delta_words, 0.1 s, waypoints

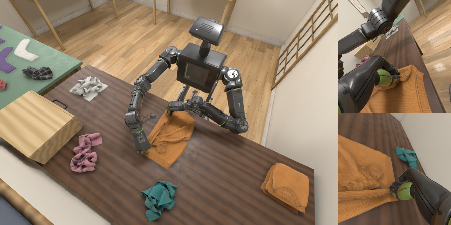R -90 854 318, 1 100 -3, 45 -3 -89, 0, tips 16 40 125, 21 50 125, 8 50 125, -13 47 122, -27 49 110. L 56 851 587, -23 97 5, 94 24 -24, 0, tips 16 -42 125, 23 -54 127, 5 -50 126, -13 -47 122, -28 -49 109. Base. Camera 886, 4 83 56, 100 -5 0

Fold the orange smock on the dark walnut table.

R right 1 tipaway 1t501506495i499504499m497507499r499514501l497516501 L right 1 tipnear 1 tipright 4t500495495i498500497m498490499r499483501l498487501 B500500500
